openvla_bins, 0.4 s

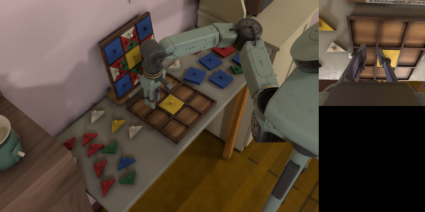R -23 -25 1395, 0 62 78, 63 -61 49, 30. Base. Camera 1133, -1 -63 -77

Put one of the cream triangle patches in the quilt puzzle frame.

40 138 121 130 127 133 64 128 128 128
